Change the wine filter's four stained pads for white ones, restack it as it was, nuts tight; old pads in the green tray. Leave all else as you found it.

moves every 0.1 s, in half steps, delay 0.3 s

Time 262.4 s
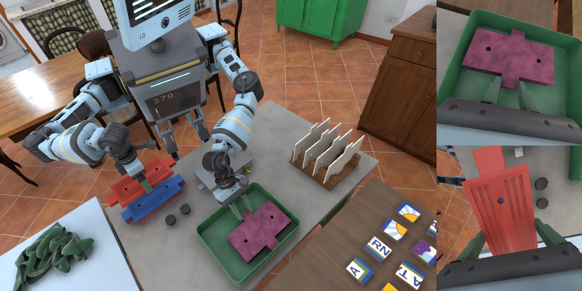C547 R408669370500600500561500421100e334628387 L496697345535583456422500437035e508633437

L500502500
hold
hold
L500496500
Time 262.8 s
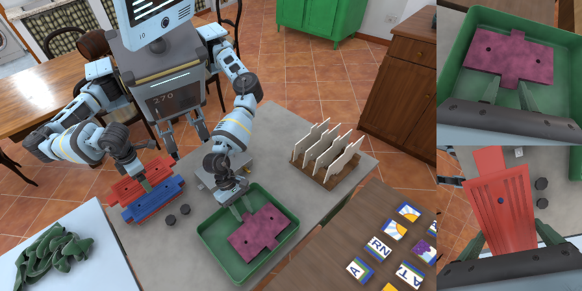C547 R408669370500600500561500421100e334628387 L496698345535582456422500438052e508633437

L499488502e502486501
L497474505e506476501
L494450510500498500500
L495434516499496502500
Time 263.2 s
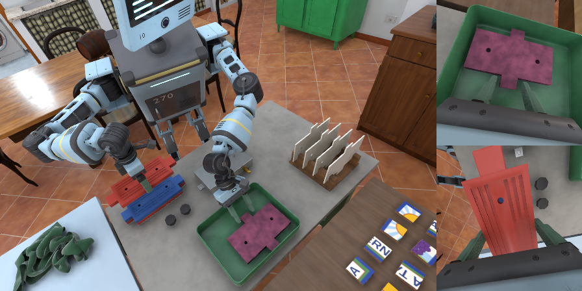C547 R408669370500600500561500421100e334628387 L496697345535583456422500438052e508632437

L504434521493488507500
L514448530490480513500
L528464538484468518500
L538474545477458526500e563484534
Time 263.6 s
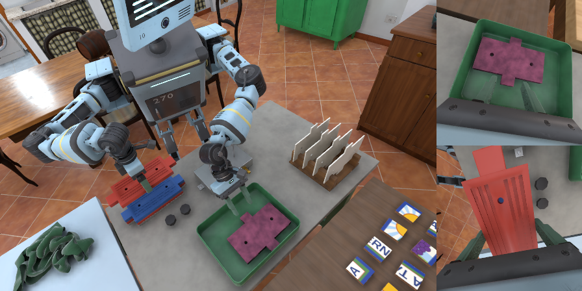C547 R408669370500600500561500421100e334628387 L495684348535582455425496434052e513625438

L549478554471448532500e573488545
L555476562468440537500e579492556
L558476566467436538500
L561474566467434538500
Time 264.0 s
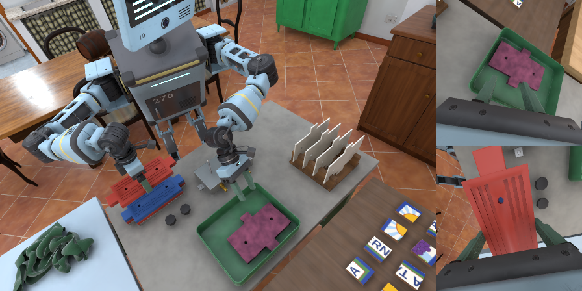C547 R408669370500600500561500421100e334628387 L503678358535580452450472418052e527621447

L561478566466434540500
L559478565466436540500
L560478567466438540500
L560476567465438542500e552512576
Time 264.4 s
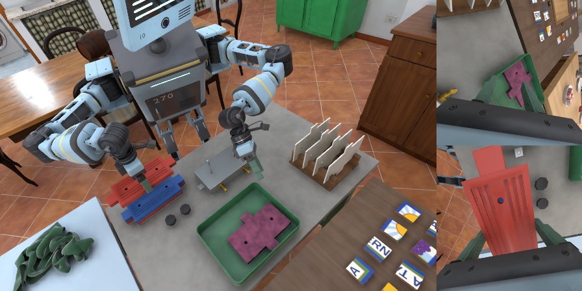C547 R408669370500600500561500421100e334628387 L515672373537577448505442418052e543622461

L561476566465438542500e544508577
L559474565462440542500
L561476566462440542500
L560478567464440543500
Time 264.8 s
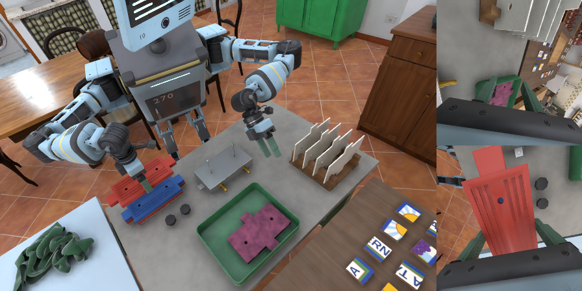C547 R408669370500600500561500421100e334628387 L528667388540574445556433451052e554625478

L561476566461442544500
L559476565461444544500
L561476566461444544500
L557476564462446542500
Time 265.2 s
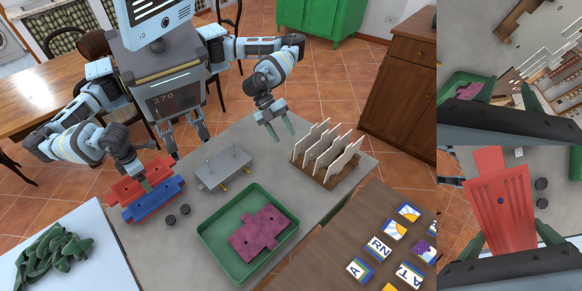C547 R408669370500600500561500421100e334628387 L541662403543569442586449502052e561629498

L549480554468452537500
L540488541475462529500
L538500521479472522500
L536510506485480517500
